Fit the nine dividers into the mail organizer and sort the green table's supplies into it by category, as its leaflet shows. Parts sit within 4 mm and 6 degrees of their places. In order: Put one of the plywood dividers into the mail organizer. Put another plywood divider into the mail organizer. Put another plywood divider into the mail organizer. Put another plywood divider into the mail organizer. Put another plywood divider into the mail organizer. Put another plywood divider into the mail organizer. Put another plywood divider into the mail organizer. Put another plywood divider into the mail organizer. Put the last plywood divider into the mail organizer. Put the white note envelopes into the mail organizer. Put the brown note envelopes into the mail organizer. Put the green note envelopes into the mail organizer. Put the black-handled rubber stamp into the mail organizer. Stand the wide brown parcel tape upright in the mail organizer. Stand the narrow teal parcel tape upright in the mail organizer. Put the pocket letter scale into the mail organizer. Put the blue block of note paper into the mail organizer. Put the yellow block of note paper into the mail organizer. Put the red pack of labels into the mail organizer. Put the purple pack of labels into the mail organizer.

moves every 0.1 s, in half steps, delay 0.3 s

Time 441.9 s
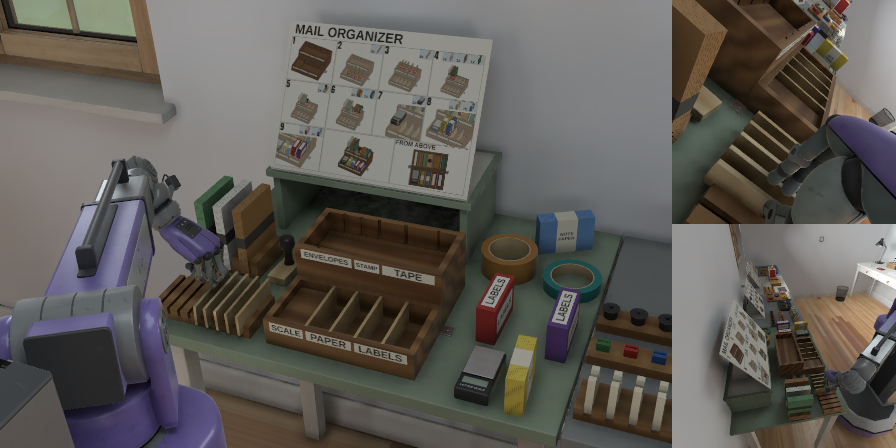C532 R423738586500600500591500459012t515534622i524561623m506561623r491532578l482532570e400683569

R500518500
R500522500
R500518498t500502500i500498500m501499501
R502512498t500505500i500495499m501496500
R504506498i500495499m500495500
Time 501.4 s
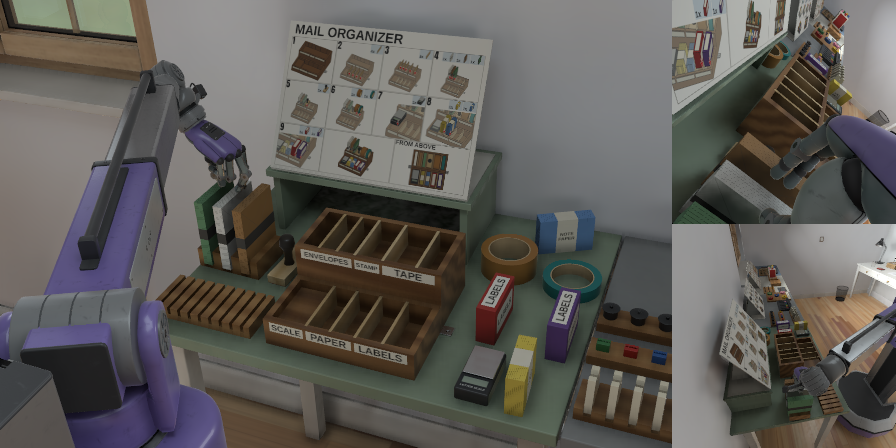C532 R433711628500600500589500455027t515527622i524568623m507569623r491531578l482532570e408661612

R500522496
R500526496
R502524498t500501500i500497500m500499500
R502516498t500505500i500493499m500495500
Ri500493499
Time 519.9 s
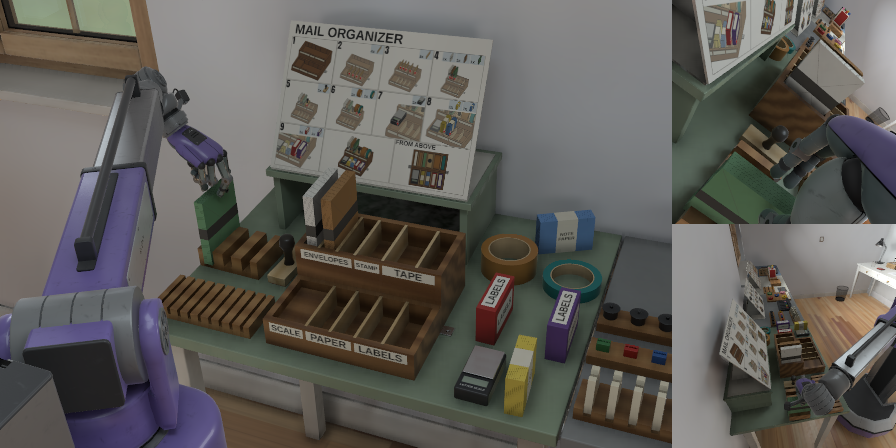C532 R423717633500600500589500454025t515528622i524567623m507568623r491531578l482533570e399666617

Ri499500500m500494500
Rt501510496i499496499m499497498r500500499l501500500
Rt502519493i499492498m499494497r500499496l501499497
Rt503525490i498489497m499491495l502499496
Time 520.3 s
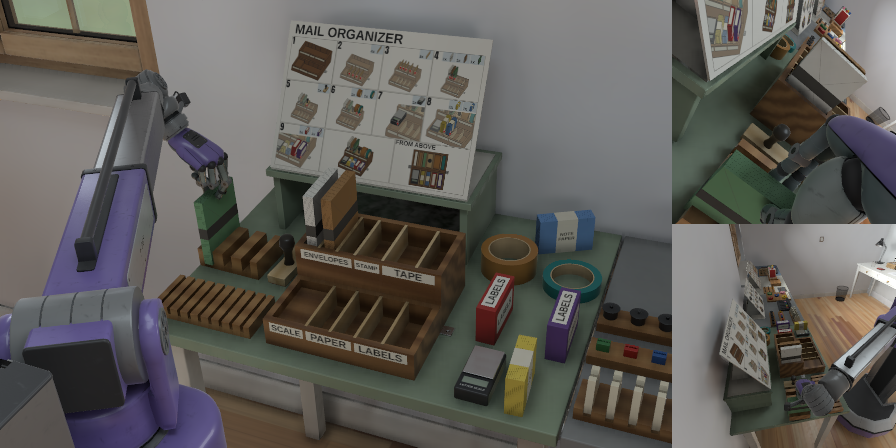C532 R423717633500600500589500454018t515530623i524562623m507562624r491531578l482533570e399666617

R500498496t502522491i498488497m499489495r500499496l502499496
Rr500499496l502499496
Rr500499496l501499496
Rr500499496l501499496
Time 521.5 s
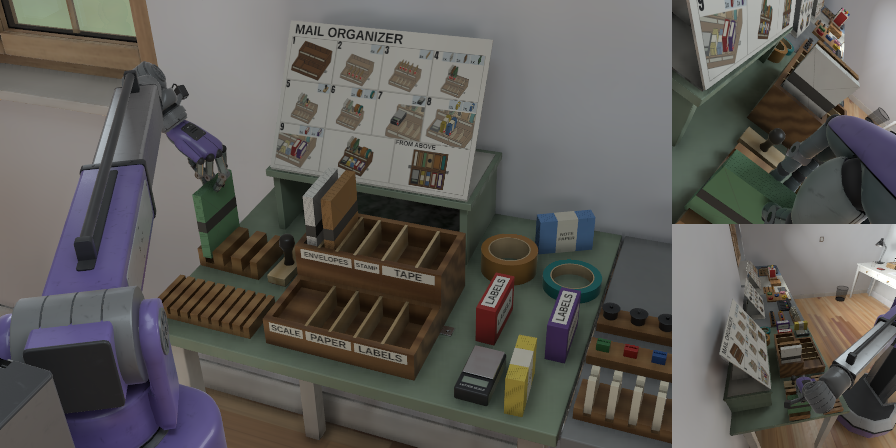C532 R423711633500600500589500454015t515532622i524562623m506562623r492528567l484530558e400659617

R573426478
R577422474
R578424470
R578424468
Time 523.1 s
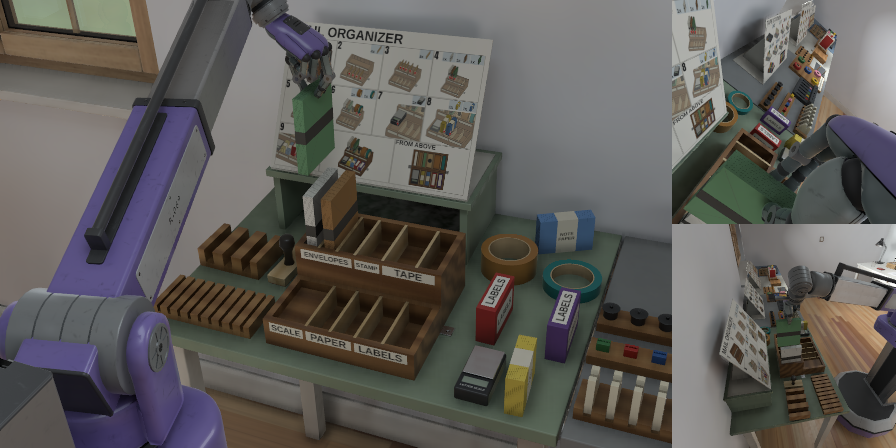C532 R483654607498600502590503456015t515532622i524562623m506562623r492528565l483531556e453610590

R527574475500498502500
R515582485502498502500
R509584488
R506578492
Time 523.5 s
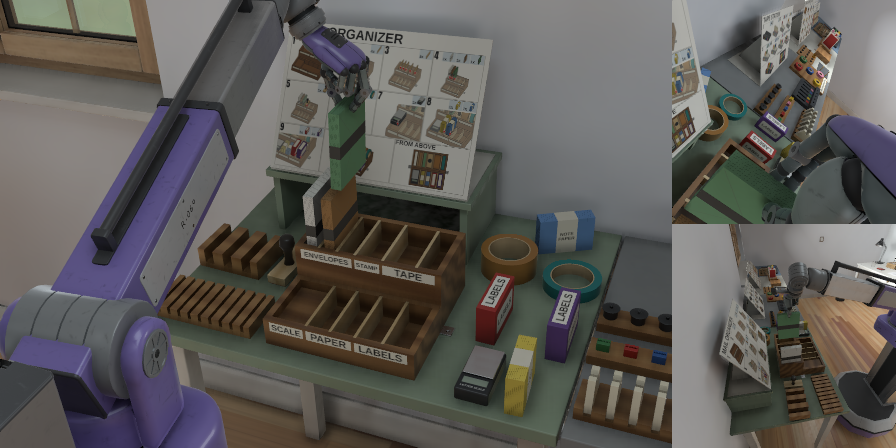C532 R494663599496600502590505457015t515532622i524562623m506562623r492528565l483531556e462620583

R504570494
R502554496
R500536496502498502500
R500518498
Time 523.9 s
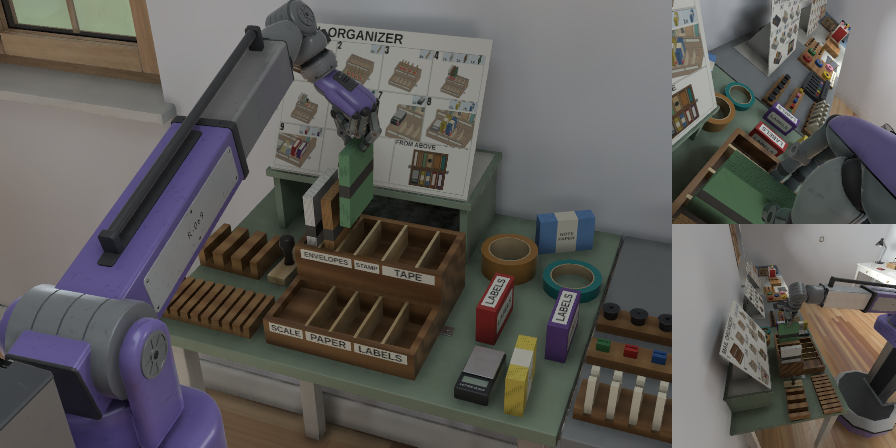C532 R496681597495600503590506458015t515532622i524562623m506562623r492528565l483531556e464635580

R500504498500500500500
hold
hold
R500508498500502500500t503518493i498489497
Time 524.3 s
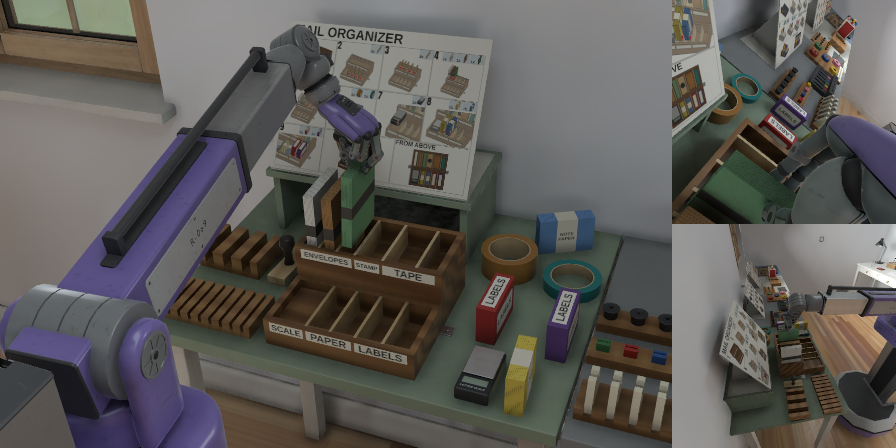C532 R496688597494600503591507459015t515532622i524562623m506562623r492528565l483531556e464639580

R500520498500504500500
R500528498
R500532498
R502532496
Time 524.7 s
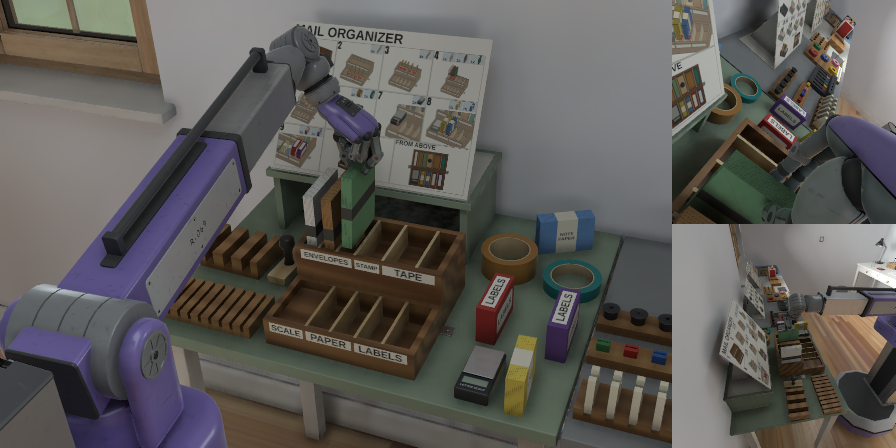C532 R496689597494600503590506457015t515532622i524562623m506562623r492528565l483531556e464641581

R502532496
R500528498
R500520498
R500510498
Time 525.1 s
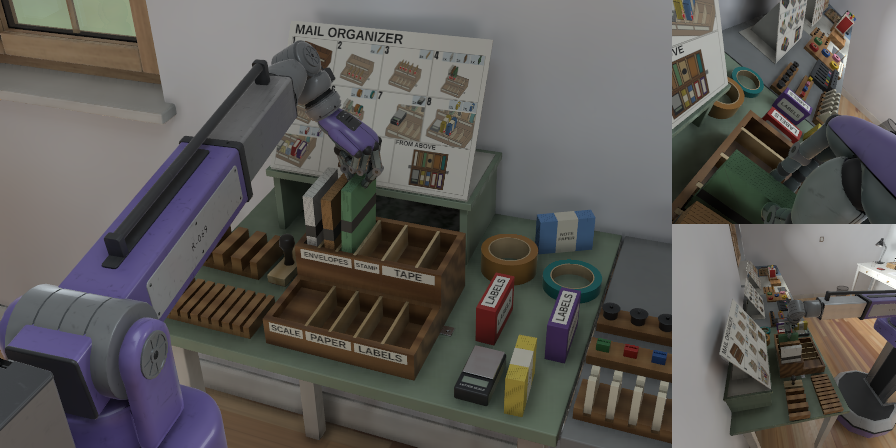C532 R496697597494600503590506457015t515532622i524562623m506562623r492528565l483531556e464648580

hold
hold
hold
Rt501509497i499495499m500496498r500500499
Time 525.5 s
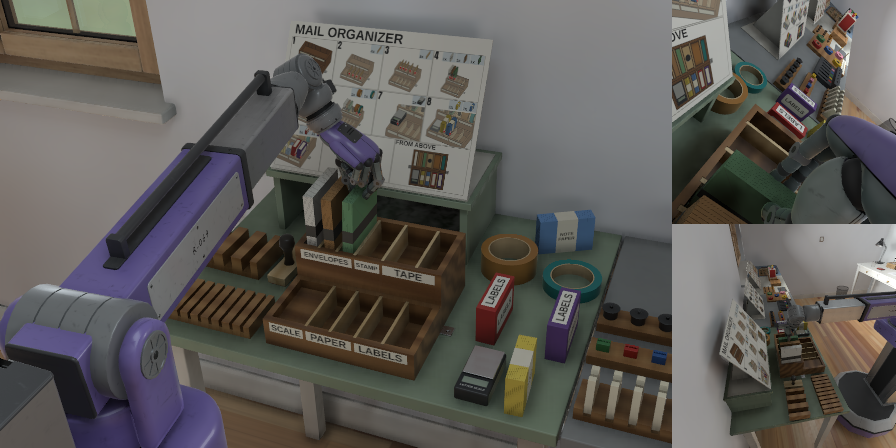C532 R496701597494600503590506457015t515532622i524562623m506562623r492528565l483531556e464650581

Rt501500500i500499500m500501500r500500501l500500501
Rt500499500i500501500r499500500l500500499
Rr500500499l500500499
Rt500500499i500501500m500501500r500500499l501500500
R500494498t500499500i500501500l500500501
R500480496t500496500i500504500m500504500
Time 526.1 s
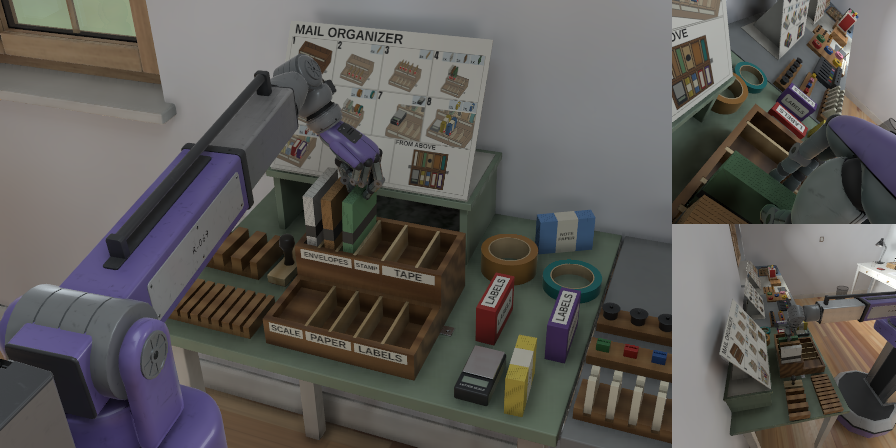C532 R496701597494600503590506457019t515530622i524563623m506563623r492528565l483531556e464650580

R498464498t500498500i500502500m500502500
R486450501500494500500t500496500i500505500m500504500r500500503l500499504
R470444504500486500500t500494500i500508500m500507500r500501506l500500504
R456458508500476500500m500507500l500501507
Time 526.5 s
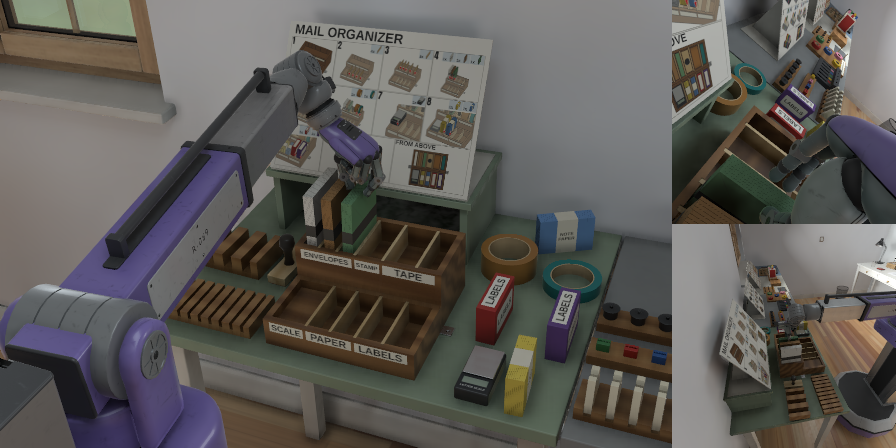C532 R496697597494600503590506457024t515527622i524566623m506566623r492528565l483531556e464647580

R449474513502466498500l500501505
R449488515502462498500r500501504l500501505
R449494515500462498500
R451500517500462500500r500501503
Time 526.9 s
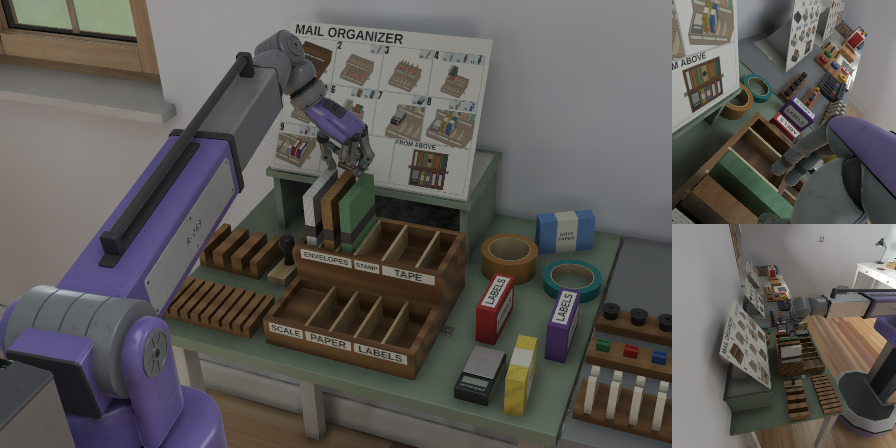C532 R488689599495600502596506473037t515522622i524574623m506574623r492529571l482531563e455640578

R451504519502462500500r500501503l500501502
R455510520502462498500r499501503l500501502
R457514522502462498500l500501505
R459520522502462500500l500500504
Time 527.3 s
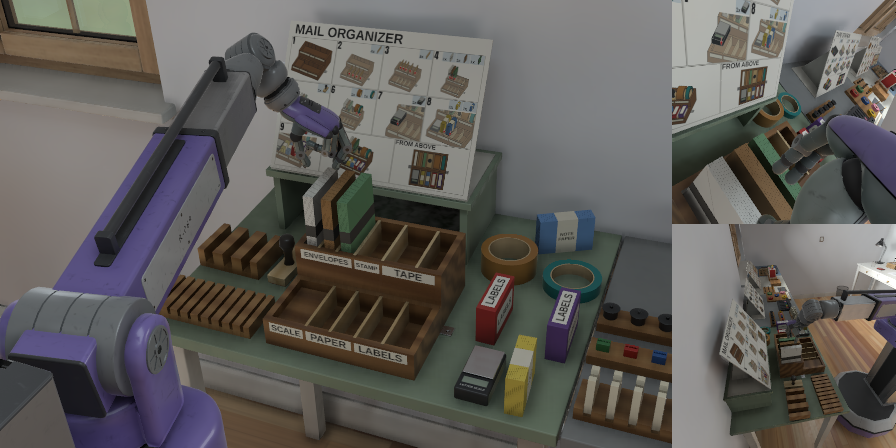C532 R477689603495600501600505501038t515521622i524574623m506574623r492530575l482532566e446641575

R461528520502462500500r500500501
R467534518502464498500
R471536518502464498500
R475542515502462500500
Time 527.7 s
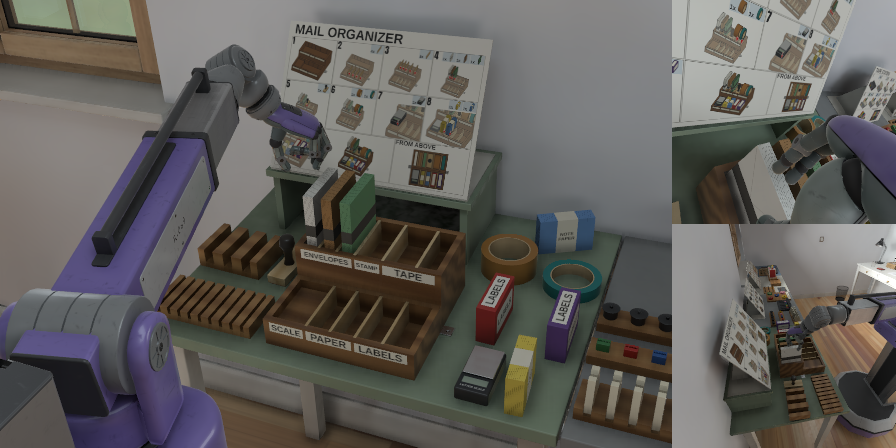C532 R468693608497600500596503528038t515521622i524574623m506574623r491531578l482532570e439645572

R479544513502462500500
R483548509502462500500
R485548509502462498500
R490550505502462498500
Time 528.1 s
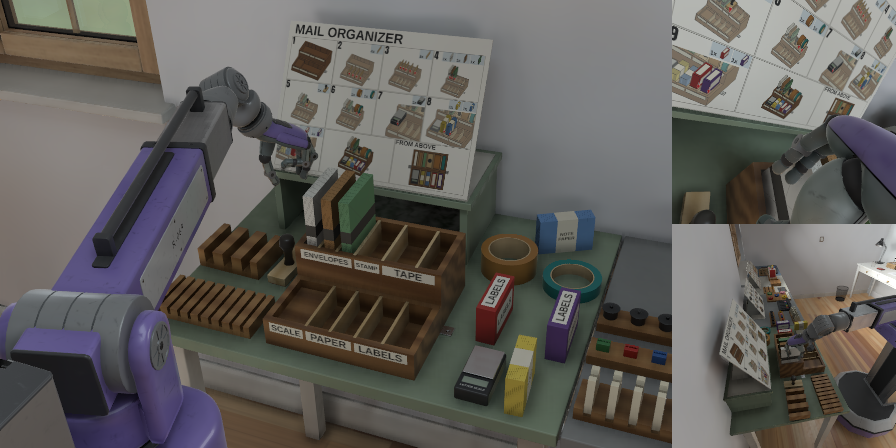C532 R462702612498600500585502553038t515521622i524574623m506574623r491531579l482532570e437653570

R494550504502462500500
R496552502502464500500
R498554502502464500500
R498556502500470500500
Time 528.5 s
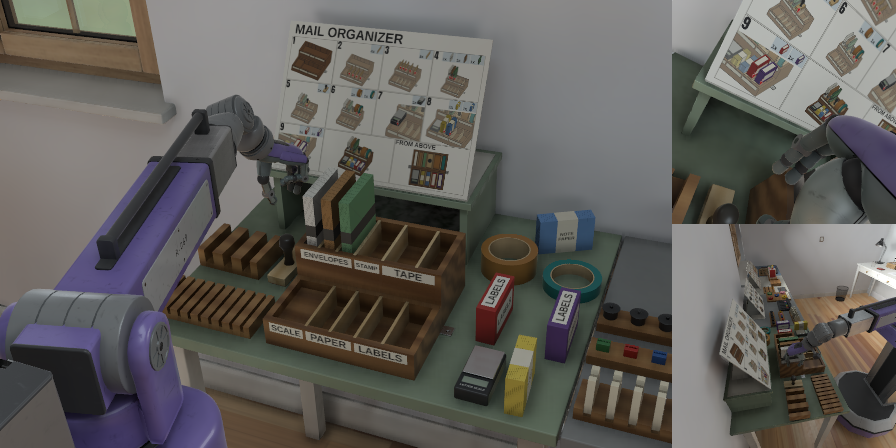C532 R459713614499600500566501575038t515521622i524574623m506574623r491531579l482532570e439662566

R500556500500478500500
R500544498502488500500
R500528498
R502514496
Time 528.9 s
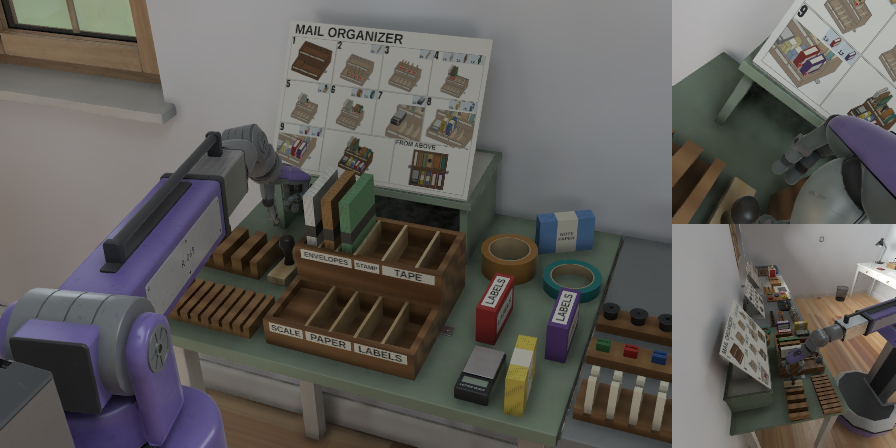C532 R459725615500600499548501588038t515521622i524574623m506574623r491531579l482532570e443672565

hold
R500498498
hold
hold
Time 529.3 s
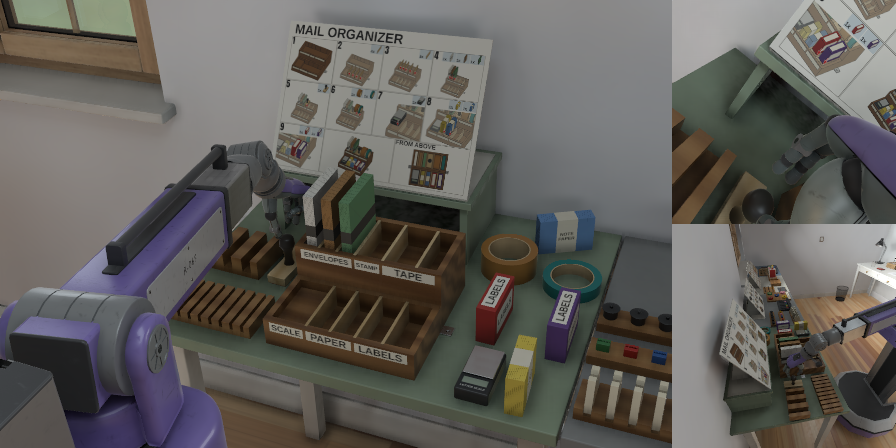C532 R459730615500600500547500588038t515521622i524574623m506574623r491531579l482532570e443676564

R502498498
R502504498
R500516496
R500526496
R500530498
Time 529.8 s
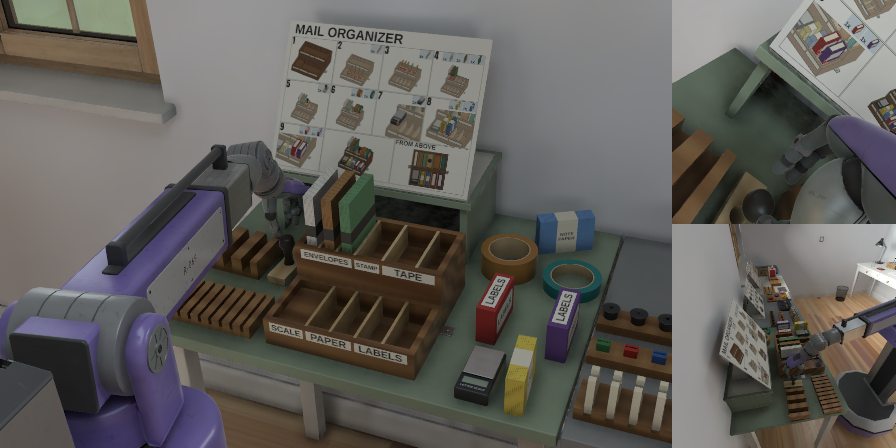C532 R459730615500600500547500588038t515521622i524574623m506574623r491531579l482532570e443676564

R502530498
R500528498
R500522498t500504500i500497500m500496500
R500510498t500506500i500496500m500495500
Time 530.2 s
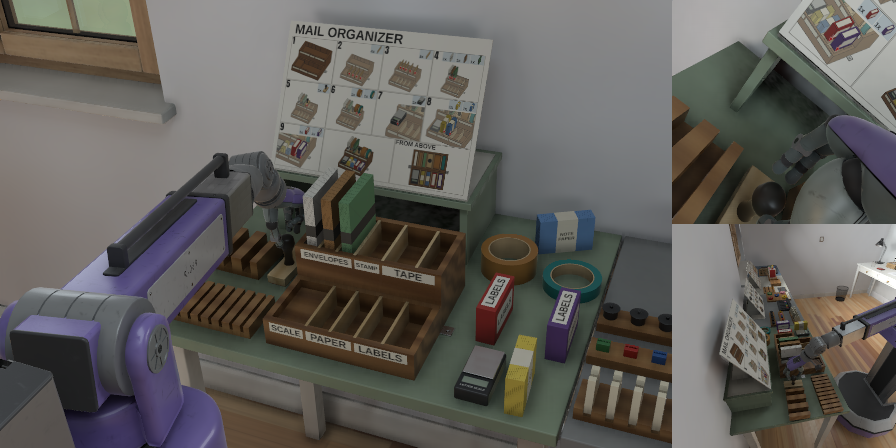C532 R459736615500600500547500588038t515521622i524574623m506574623r491531579l482532570e443681564

R502502498i500496500m500495500
Rt500505500i500496500m500495500
Rt500500499i500496500m500495500
R500498498t500499500i500496500m500495500
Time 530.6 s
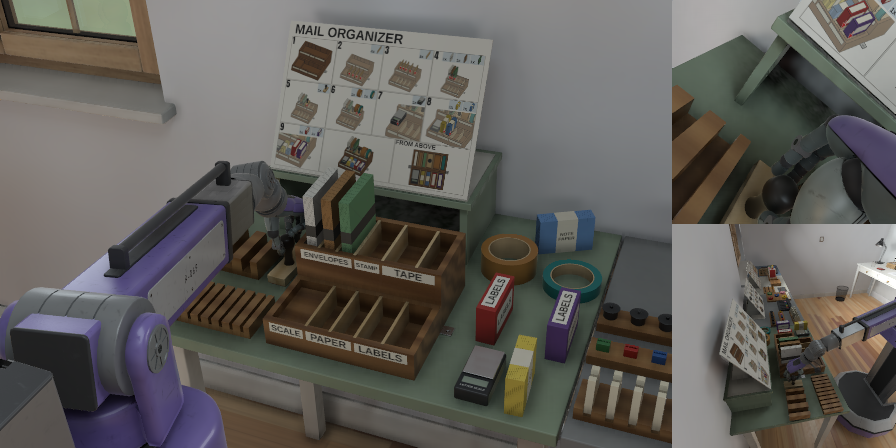C532 R459740615500600500547500588029t515526622i524570623m506569623r491531579l482532570e443684564

Rt500502499i499500500m500499499
Rt501512497i499497499m500497498r500500497l500500499
Rt502519495i499494499m500494498r500499496l501499496
Ri499492498m499492497r500499496l502499496
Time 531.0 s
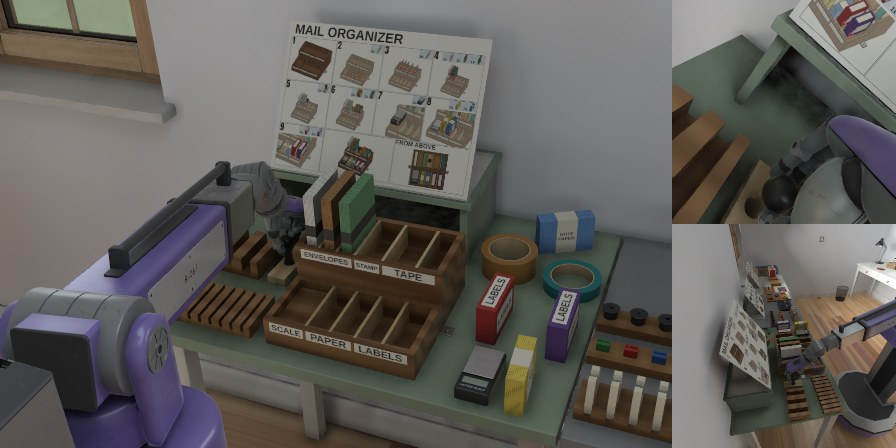C532 R459740615500600500547500588026t515525622i524567623m506566623r491531579l482532570e443684564

Ri499491498m499491497r500499496l502500496
Rt501515495i499490498r500499496l501500496
Ri499491498r500499496l501499496
R500486498i499492498r500499496l501499496
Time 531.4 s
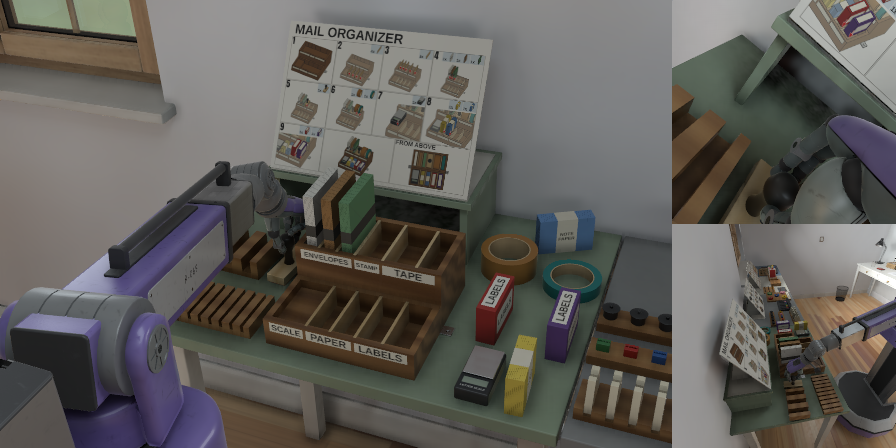C532 R459740615500600500547500588022t515529622i524567623m506565623r491530575l483531565e443684564

R500468498t501514495m500493497r500499496l501500496
R502442498m500493498r500499496l500500497
R504414498i499493499r500499496l500500498
R506398498t501516495i499492499r500500496l500500498
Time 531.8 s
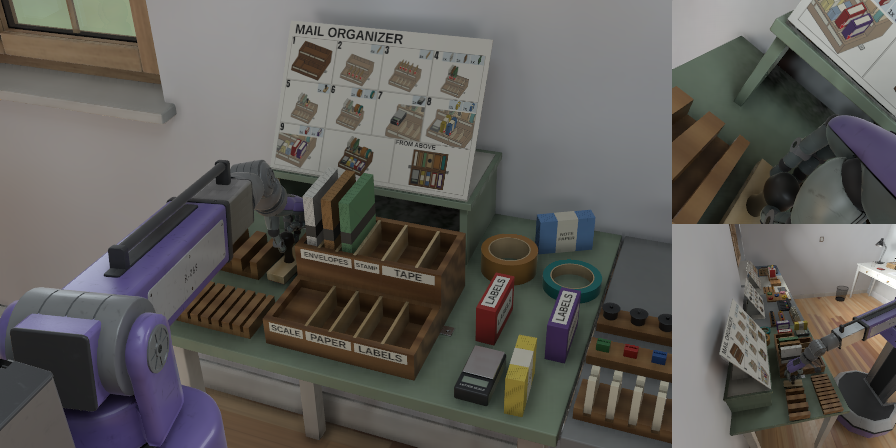C532 R458737615500600500547500588021t515529622i524566622m506565622r491529570l484531560e443682564

R508392500t501518494i498490498m500492497r500500496
R512390501500498500500t501520493i498489497m500490496
R516390501t502520493r500500497
R520390501500498500500
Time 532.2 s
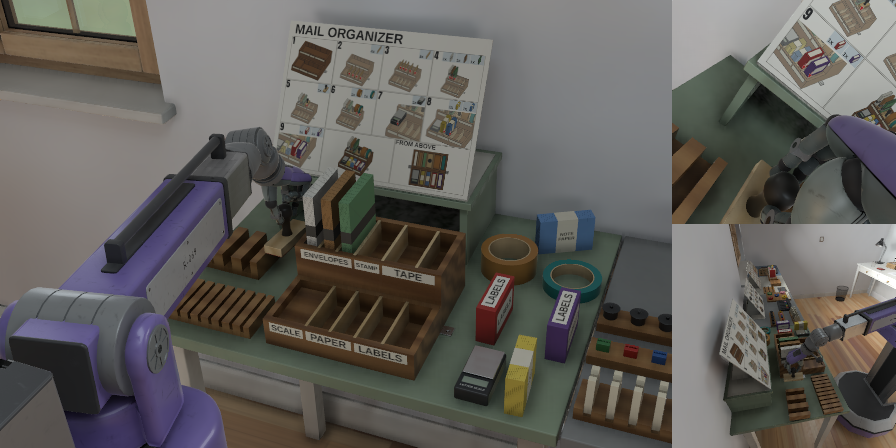C532 R460717615500600500547500588021t515529621i524567623m506565623r492528566l484531557e444665564

R524390501
R528394499500498500500
R532394498
R538396496500498500500
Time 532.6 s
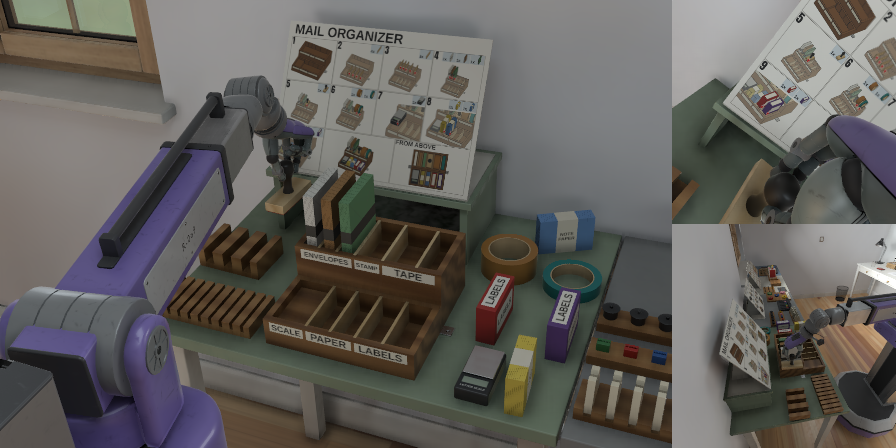C532 R463694616500600500546500589021t514529621i524566622m506564623r492528565l484531556e447646565

R544398494
R551402491500498500500
R559406485
R565414477
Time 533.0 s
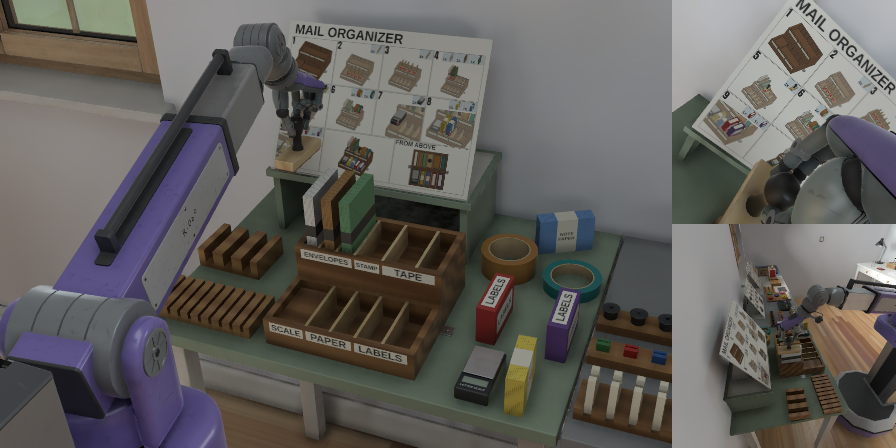C532 R471672615500600500544500590021t514529622i524566622m506564623r492528565l484531556e454628565

R574426470500498500500
R580452456
R581490444
R571528442500498500500
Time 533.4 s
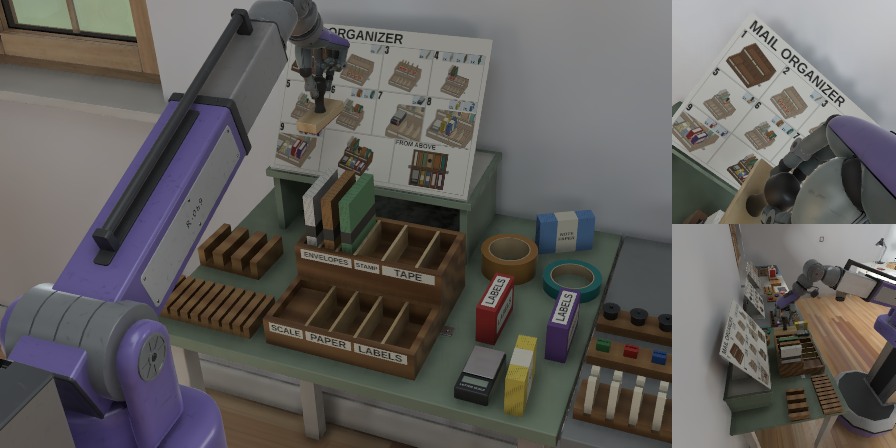C532 R485654611500600500543500590021t514529621i524566622m506564623r492528565l484531556e467612563

R555564449
R538586456
R526598465500500498500
R515600475
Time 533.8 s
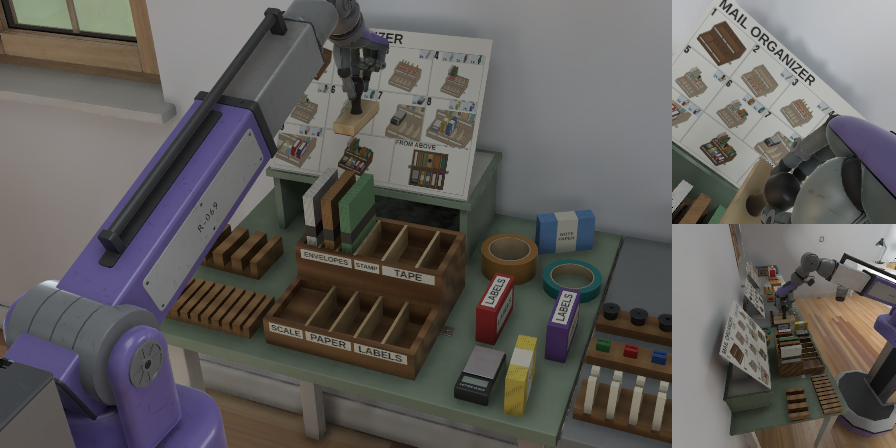C532 R499659601499600500542500591020t514529621i524566622m506564623r492528565l484531556e479616553

R511600481
R507598484
R505598488
R502592492
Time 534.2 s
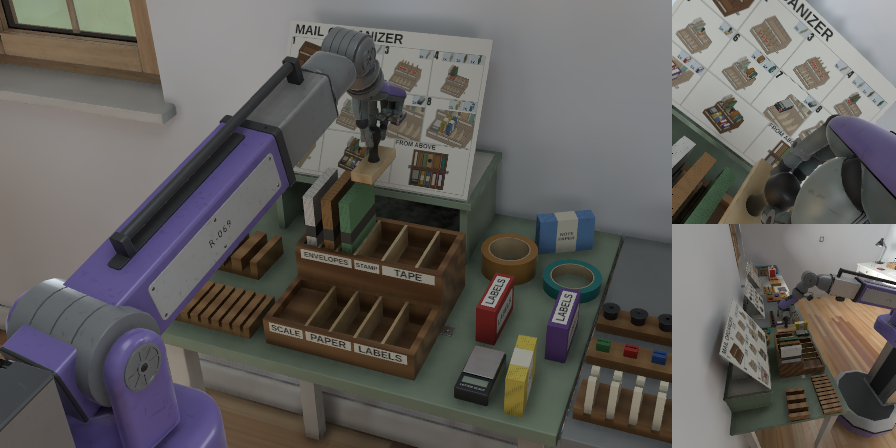C532 R504680595500600500542500591020t514530621i524566622m506564623r492528565l484531556e482635547

R502582494
R500564496
R500544496
R500524496t501513495i499489498m500494498r500501498
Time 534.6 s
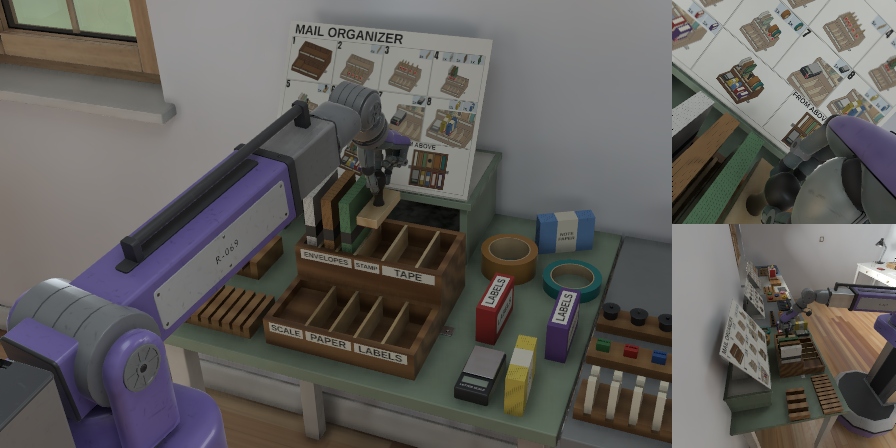C532 R504700593500600500542500591020t515530621i524566622m506564623r492528565l484531556e482652546

R500512498
hold
R500498498t502515494
hold
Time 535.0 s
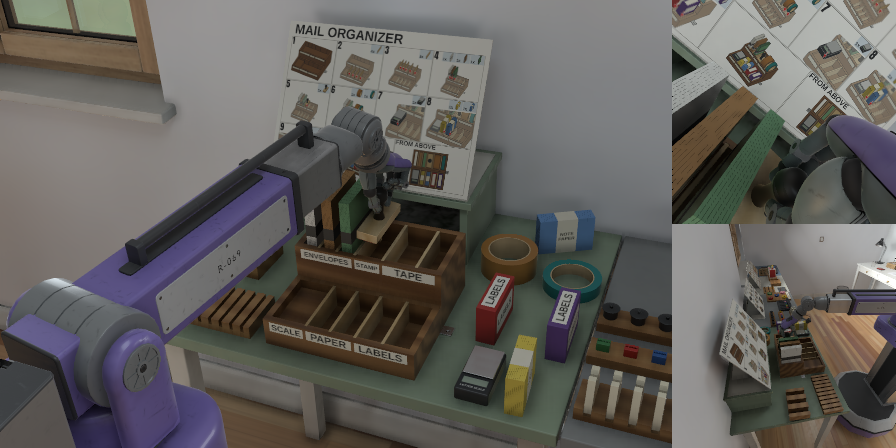C532 R504707593500600500542500591011t514534621i524562622m506559621r492529565l484531556e482657545

hold
R504506496496498504500
R508514494492498506500
R508518494492498506500
R506514494492498504500
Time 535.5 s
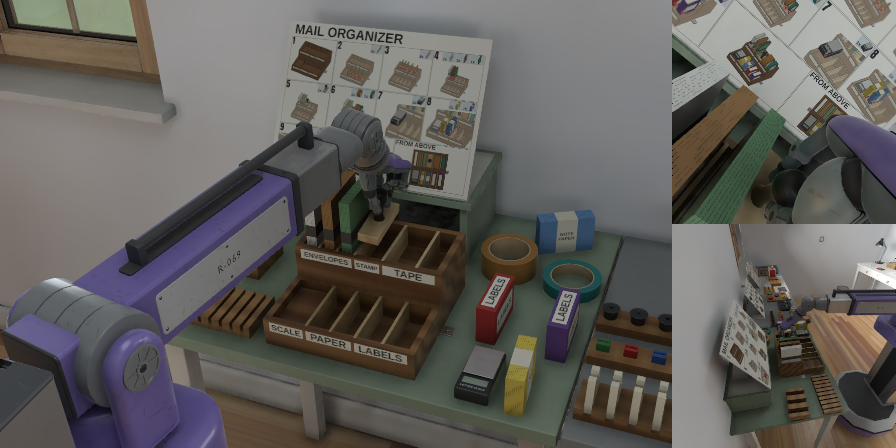C532 R504708593500600500542500591011t514534621i524562622m506559621r492529565l483531556e483658546

R504506496
hold
R500498498
Rt503515494m500496498r500500498
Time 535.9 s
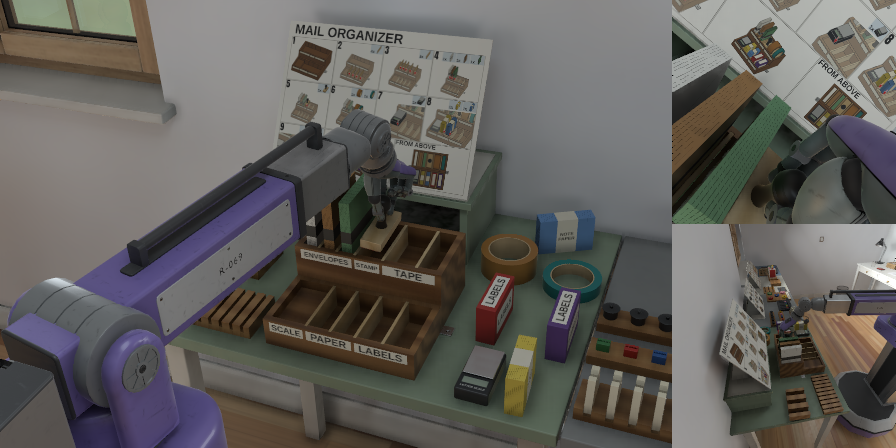C532 R506711592496600494540507591011t514534621i524562622m506559621r492529565l483531556e486659548

hold
hold
R498498498
hold
hold
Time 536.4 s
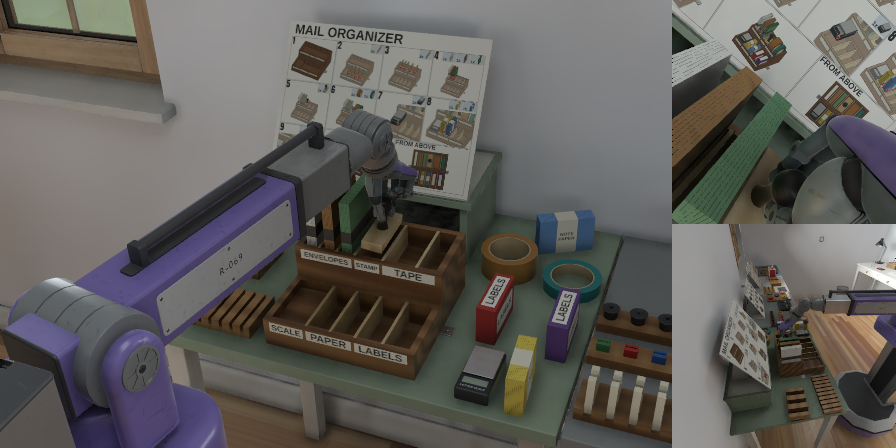C532 R506711592497600493540507591011t514534621i524562622m506559621r492529564l483531556e486659548

hold
R500512498500498500500
R498526498502498498500t503515494i498490497m500497499
R498532498
R500530498
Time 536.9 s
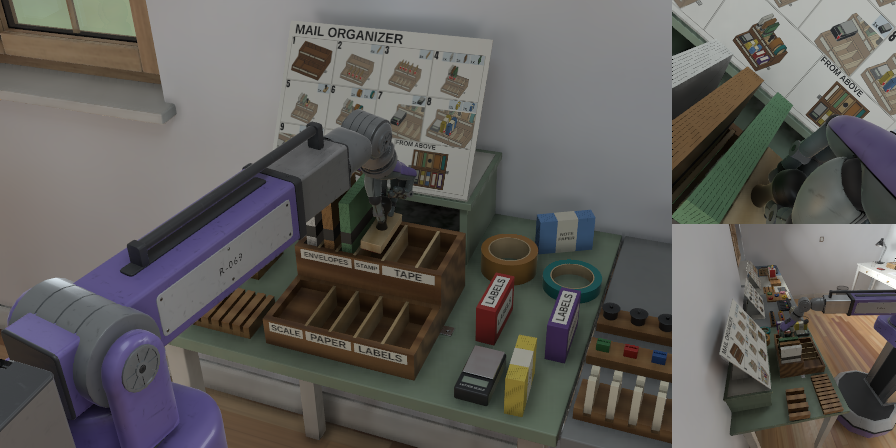C532 R506712592497600493540507591011t514534621i524562622m506559621r492529564l483531556e485660548

R500532498
R500530498
R500526498
R500520498
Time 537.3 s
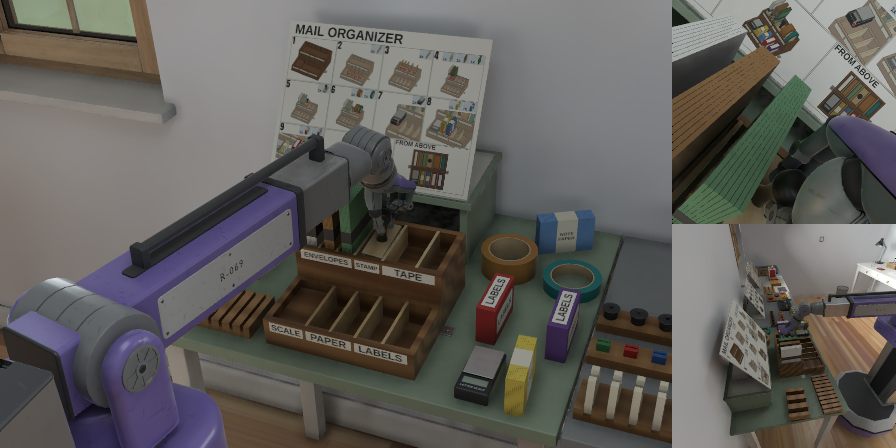C532 R506720592497600494539506592011t514534621i524562622m506559621r492529564l483531556e485666547

R500512498
Rt504517494i498488497m500495499
hold
hold
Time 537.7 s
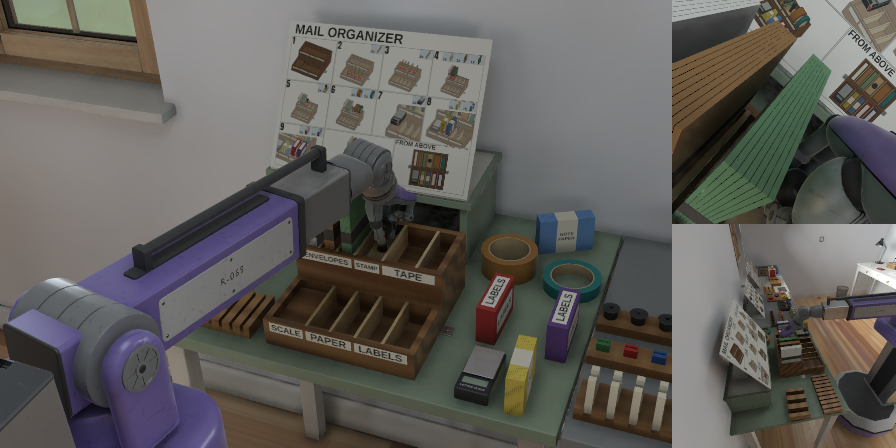C532 R506724592497600494539506592010t515535620i524561622m506558621r492529564l483531556e485670547

Rt502512496i498491497m500497499
R500498498t501504498i499497499m500499499r500500499
Rt500500499i500501500m500501500r500499500l501500500
Rm500501500r499500500l500500499
Rt500499500i500501500m500501500r500500499l499500500
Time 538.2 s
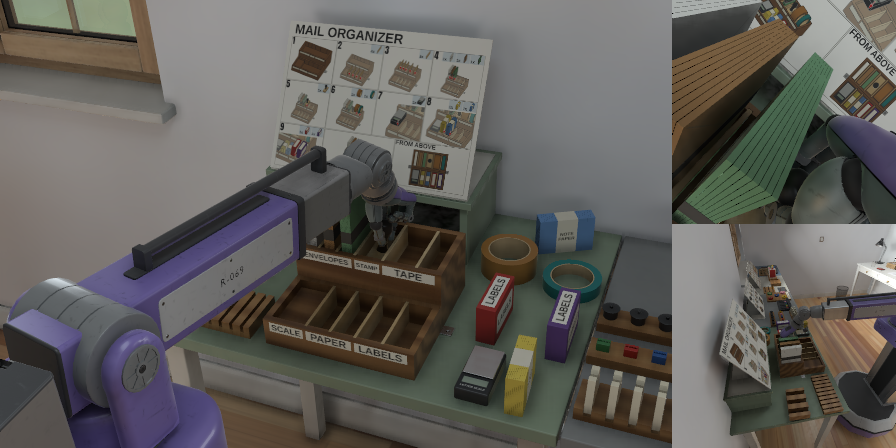C532 R506724592497600494539506592010t515535621i524561622m506558622r492529564l483531556e485670547

R500496498i500501500m500501500l500500501
R500482498t500497500i500503500m500503500l500500501
R500466498t500492500i500508500m500509500r500500503l501499504
R500456498t501488501i500512500m500511501r499501506l500500509
R504450500t501495501i499506500m500504501l500500506
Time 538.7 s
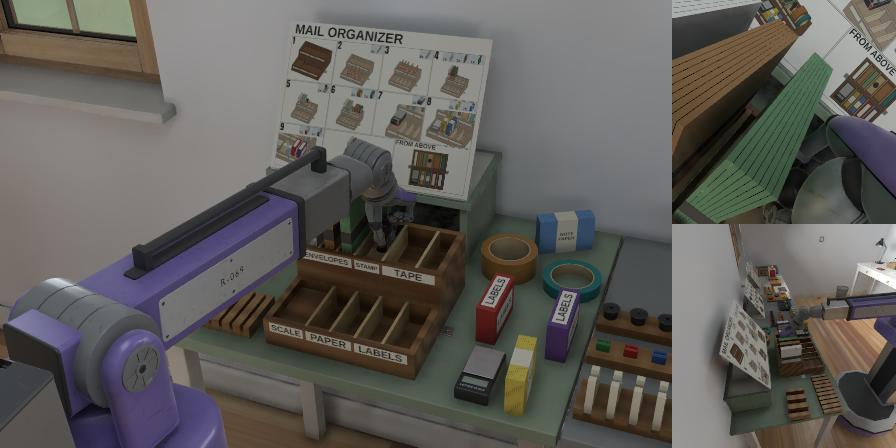C532 R506724592497600494539506592014t514533621i524564623m506560622r492528564l483531556e485669547

R526448501m500501501r500500503l500500504
R554450503t500503500i500497500r500501503l499502507
R580464504i500496500r500501503
R598478505502500498500i500496500r500501503
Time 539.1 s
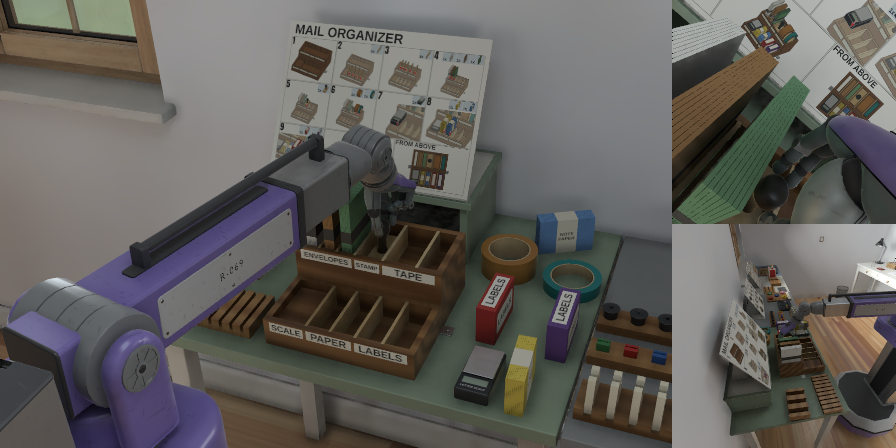C532 R507714592498600494539506592034t515523622i524574623m506569623r492529571l483530562e487661548

R604496506506500496500r500501503l500501503
R604508506508502496500r500501503
R602522503510502495500
R598534503510502495500l501500501
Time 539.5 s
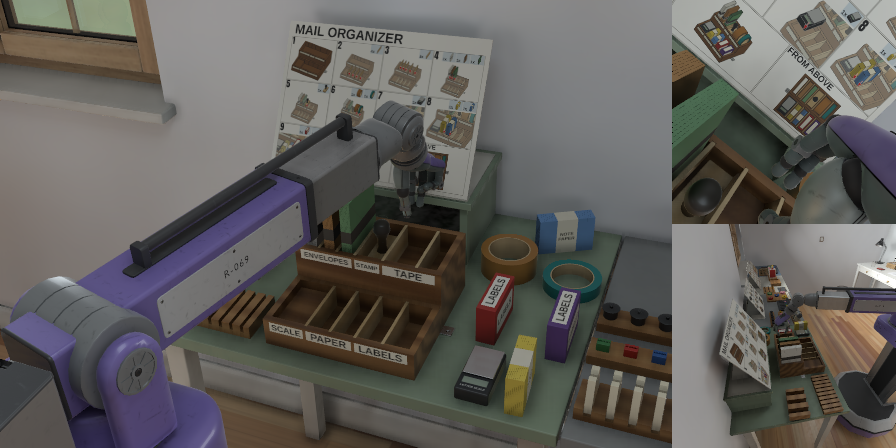C532 R524708594498600495539505592029t515526622i524570623m506569623r492530575l482532568e504657550

R592548503510502495500
R584558504510502495500
R570572502l500500501
R552578501
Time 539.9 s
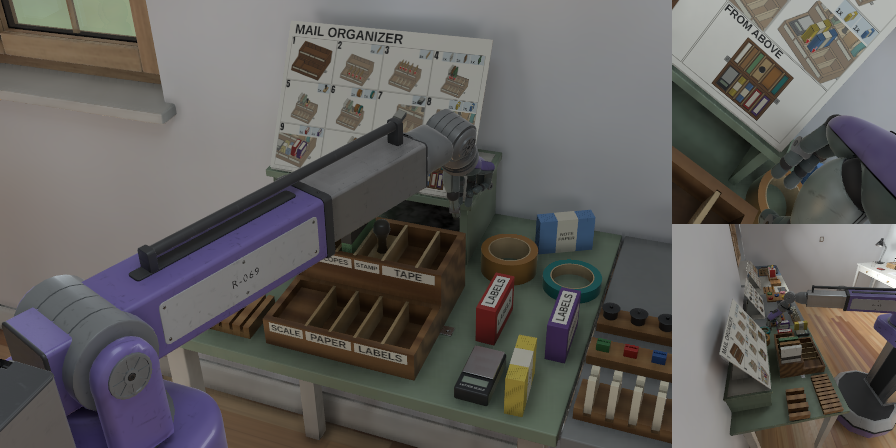C532 R546714595501600502540498591028t515526622i523569623m506569623r492531578l482532570e522665550

R532574500
R518562499
R506544498502502498500
R500526498
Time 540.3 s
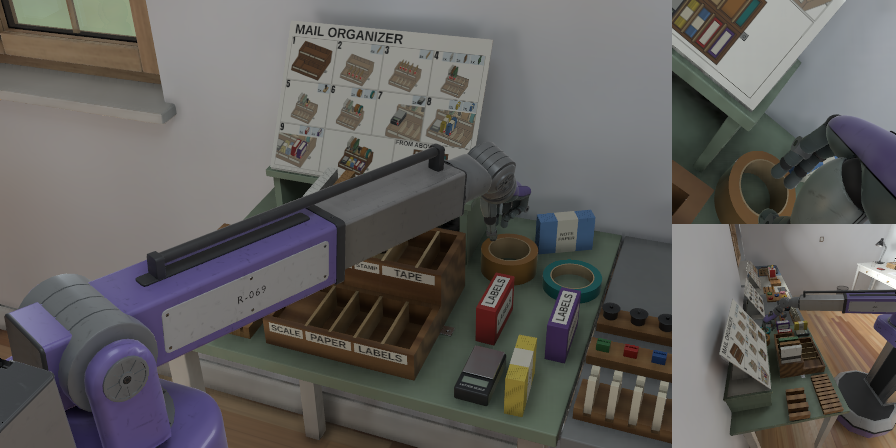C532 R560730596502600505541494591028t515526622i523569623m506569623r492531578l482532571e532679550

R498512498500500498500
hold
hold
hold
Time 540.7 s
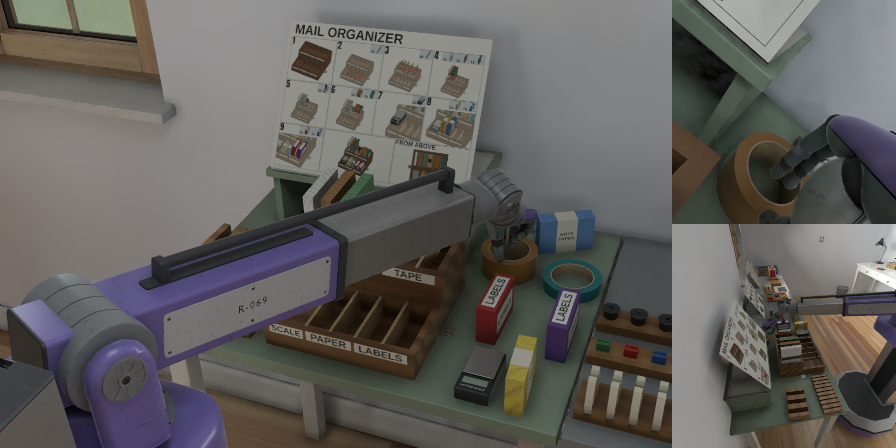C532 R561738596503600506541493591028t515526622i523569623m506569623r492531578l482532571e533686550

hold
R500508498
R500520496
R498526498
R498526498
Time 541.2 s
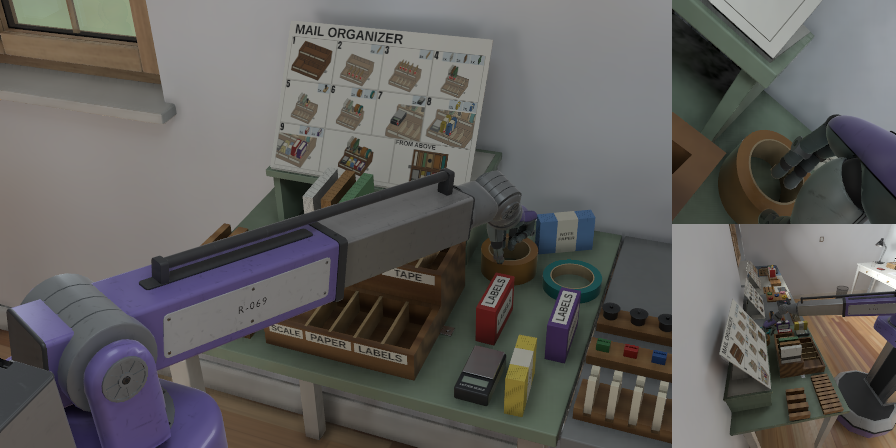C532 R561739596503600506541494591028t515526622i523569623m506569623r492531578l482532571e533687550

R498524498
R500522498t500501500m500498499
R500514498t500504500i500497500m500494499
R500506498m500495500
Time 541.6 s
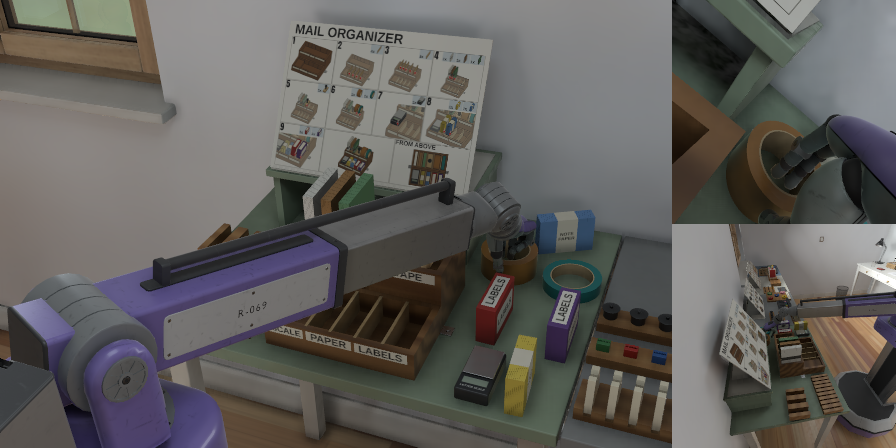C532 R561745596503600506541494591028t515526622i523569623m506569623r492531578l482532571e533692550

Rt500504500i500497500m500496500
Rt500503500i500497500m500496500
Rt500503500i500497500m500495500
Rt500503500i500497500m500501500
